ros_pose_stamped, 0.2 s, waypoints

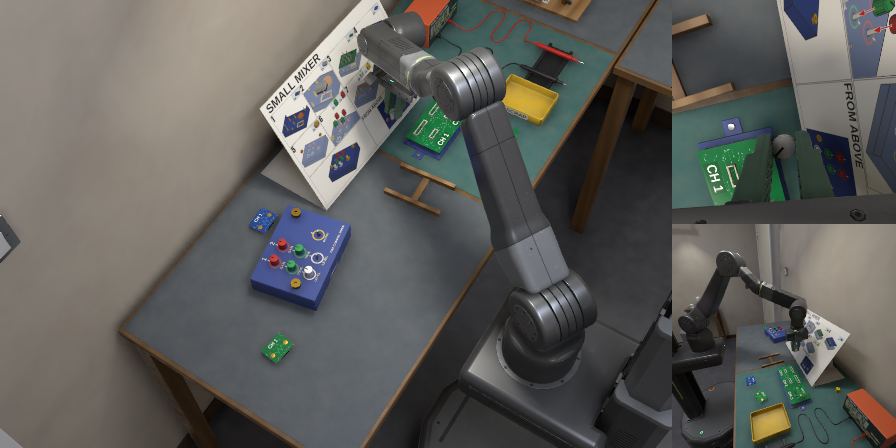R 596 -320 119, 3 14 -99, 99 -14 1, 17. Base. Camera -75 752 1652, 34 -41 -85, -83 -56 -6
pose: {position: {x: 0.5964, y: -0.3202, z: 0.1195}, orientation: {x: -0.753, y: -0.654, z: -0.058, w: 0.043}}
gripper: {position: 0.0169}
base: {forward: 0.0000, left: 0.0000, turn_left: 0.000}

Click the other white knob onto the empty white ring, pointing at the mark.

pose: {position: {x: 0.5902, y: -0.2661, z: 0.1205}, orientation: {x: -0.629, y: -0.774, z: -0.028, w: 0.062}}
gripper: {position: 0.0000}
